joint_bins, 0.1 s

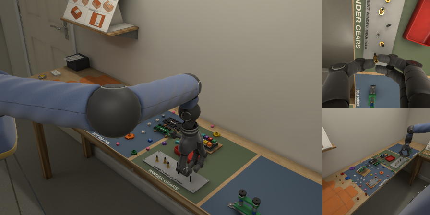R joints 108 56 -119 103 -72 2 110, 757 -455 862, 8 -4 -100, 91 42 6, 1, tips 0 -14 158, 15 11 160, -15 8 159. Torso joints 643. Base. Camera 223 -1321 1699, 37 79 -49, 91 -42 1

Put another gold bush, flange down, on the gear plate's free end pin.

127 128 128 127 129 127 127 0 128 128 128 128 128 128 128 128 128 128 128 128 128
